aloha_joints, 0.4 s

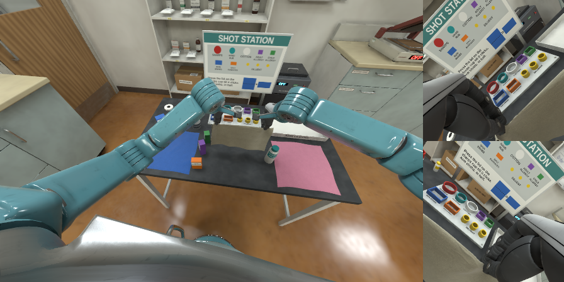R joints 77 31 -78 101 38 -80 68, 558 -103 209, 6 0 -100, 100 3 6, 0, tips 13 42 123, 22 48 125, 4 54 123. L joints 50 12 -43 101 11 -97 46, 551 87 207, 6 1 -100, -100 -4 -6, 0, tips 12 -40 125, 21 -46 124, 4 -48 126. Torso joints 358. Base. Camera 125 17 608, 61 14 -78, 22 -98 0
[0.878, 0.215, -0.746, 1.762, 0.195, -1.697, 0.797, 0.00, 0.012, -0.040, 0.125, 0.021, -0.046, 0.124, 0.004, -0.048, 0.126, 1.340, 0.533, -1.357, 1.769, 0.656, -1.388, 1.187, 0.00, 0.013, 0.042, 0.123, 0.022, 0.048, 0.125, 0.004, 0.054, 0.123, 0.358, 0.000, 0.000, 0.000]

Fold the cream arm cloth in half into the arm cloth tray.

[0.910, 0.203, -0.770, 1.649, 0.089, -1.518, 0.811, 0.00, 0.020, -0.078, 0.105, 0.019, -0.028, 0.114, 0.006, -0.035, 0.118, 1.347, 0.508, -1.376, 1.642, 0.532, -1.222, 1.163, 0.00, 0.019, 0.071, 0.108, 0.018, 0.025, 0.113, 0.005, 0.050, 0.120, 0.359, 0.000, 0.000, 0.000]
